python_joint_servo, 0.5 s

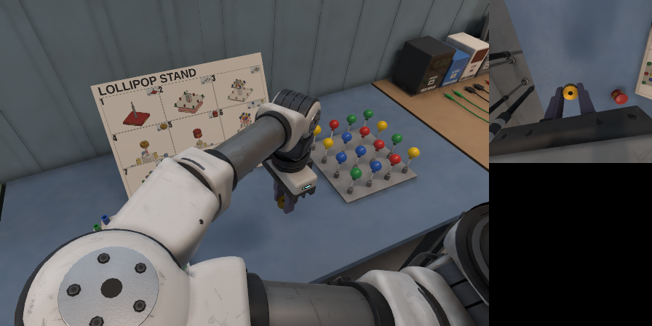R joints -66 111 87 138 73 76 -152, 558 -33 126, 0 -1 -100, 99 -16 0, 25. Torso joints 613. Base. Camera 299 259 636, 56 -42 -72, -61 -79 -2
arm.servo_j([-1.144, 1.932, 1.515, 2.408, 1.282, 1.333, -2.647])
arm.gripper.move(0.025)
torso.move(0.613)
base.move(0.000, 0.000, 0.000)

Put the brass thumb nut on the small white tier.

arm.servo_j([-1.354, 1.922, 1.481, 2.138, 1.225, 1.451, -2.831])
arm.gripper.move(0.017)
